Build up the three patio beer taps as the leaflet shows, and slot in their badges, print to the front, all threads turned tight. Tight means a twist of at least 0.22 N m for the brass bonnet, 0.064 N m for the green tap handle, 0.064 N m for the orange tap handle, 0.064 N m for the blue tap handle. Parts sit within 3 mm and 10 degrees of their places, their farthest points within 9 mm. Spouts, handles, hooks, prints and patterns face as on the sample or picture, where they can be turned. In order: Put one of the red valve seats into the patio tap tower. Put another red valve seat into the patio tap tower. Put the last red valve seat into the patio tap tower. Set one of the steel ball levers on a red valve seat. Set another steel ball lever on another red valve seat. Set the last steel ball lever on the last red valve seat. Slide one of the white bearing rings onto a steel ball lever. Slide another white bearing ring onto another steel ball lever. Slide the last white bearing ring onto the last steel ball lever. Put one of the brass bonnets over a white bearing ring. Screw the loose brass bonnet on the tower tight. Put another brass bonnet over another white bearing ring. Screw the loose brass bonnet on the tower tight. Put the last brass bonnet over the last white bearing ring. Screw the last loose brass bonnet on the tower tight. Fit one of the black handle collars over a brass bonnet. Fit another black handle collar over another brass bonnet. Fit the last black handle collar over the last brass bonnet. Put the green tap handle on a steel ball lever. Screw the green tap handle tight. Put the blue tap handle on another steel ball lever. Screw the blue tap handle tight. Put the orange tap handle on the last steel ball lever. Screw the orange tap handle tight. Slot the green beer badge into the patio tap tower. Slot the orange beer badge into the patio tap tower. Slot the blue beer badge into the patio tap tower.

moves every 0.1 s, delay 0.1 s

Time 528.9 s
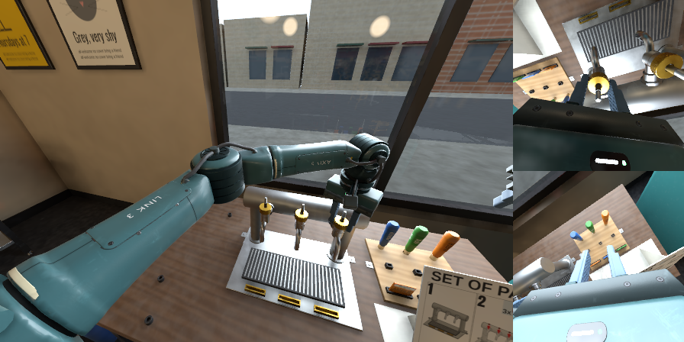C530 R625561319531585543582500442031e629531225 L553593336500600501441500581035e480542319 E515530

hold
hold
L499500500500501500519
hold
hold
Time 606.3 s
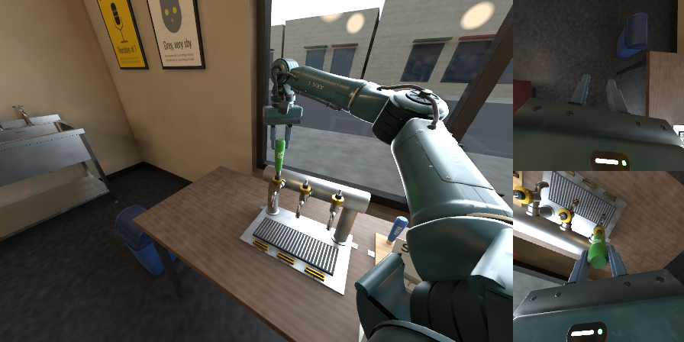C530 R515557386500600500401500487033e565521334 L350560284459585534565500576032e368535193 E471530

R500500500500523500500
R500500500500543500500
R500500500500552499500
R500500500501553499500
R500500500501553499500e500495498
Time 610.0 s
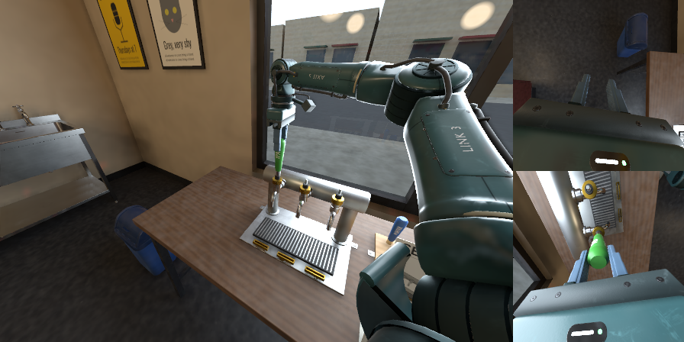C530 R515557386500600500446500416034e563510329 L350559284459585534565500576032e368535193 E471530

hold
hold
R500500500500500500523
hold
hold
hold
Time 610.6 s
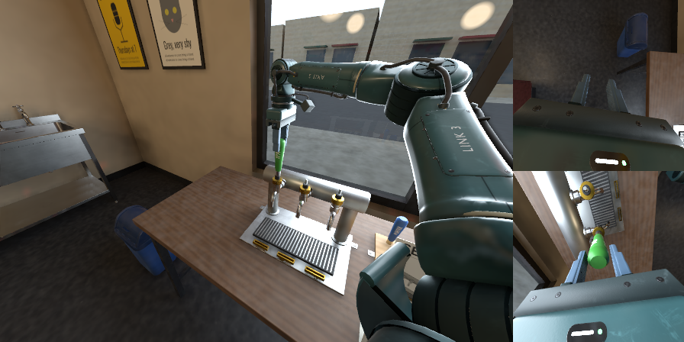C530 R515557386500600500445500417050e563510329 L350559284459585534565500576032e368535193 E471530

hold
hold
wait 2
R500495500
R500488500
R500480500
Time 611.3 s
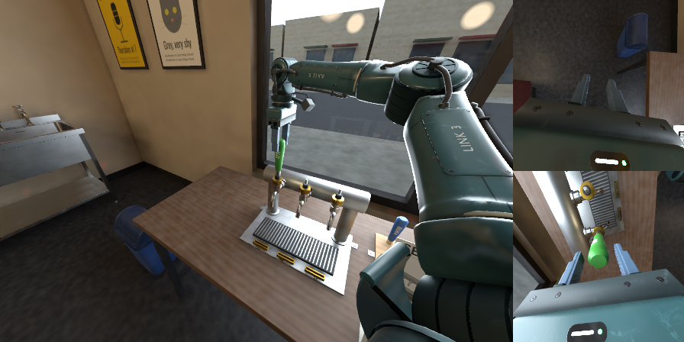C530 R515555386500600500445500417056e563510329 L350559284459585534565500576032e368535193 E471530

R501475500
R504477500
R509483501
R520493502
R531503503
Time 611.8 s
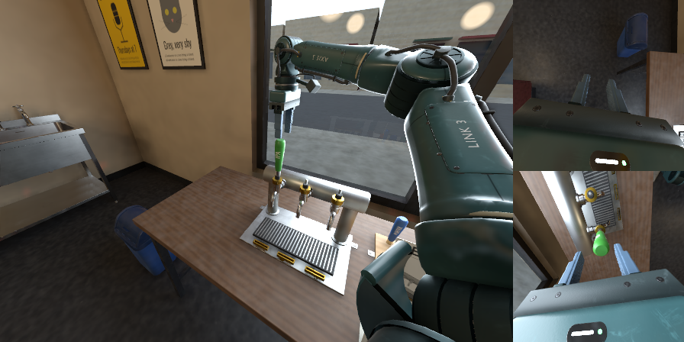C530 R520545387500600500445500417056e563507328 L350559284459585534565500576032e369535193 E471530

R539514505
R542521507500501500500
R540528508
R537532508500501500500
R533536508
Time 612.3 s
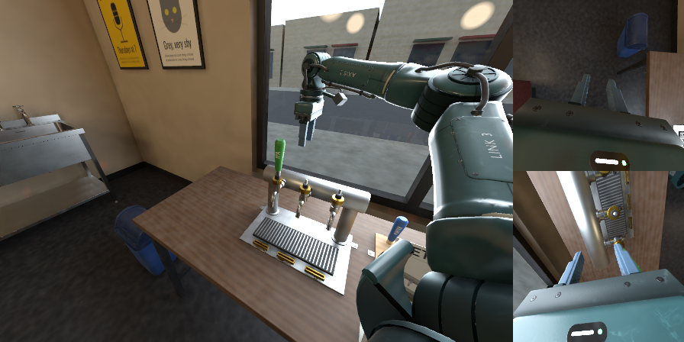C530 R540557390500600500444500417056e577515326 L350559284459585534565500576032e368535193 E471530

R531538507500501500500e520525501
R528536504e519526500
R524531502500501500500
R516521501500501500500
R510512500
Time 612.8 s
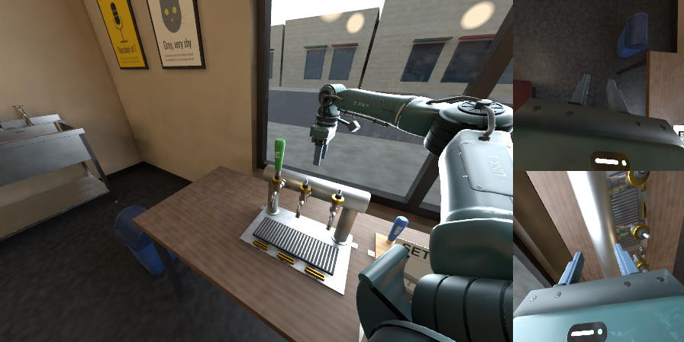C530 R554574392500600500442500418056e586525325 L350559284459585534565500576032e368535193 E471530

R505505500
R502502500
hold
hold
B500500499
B497498490
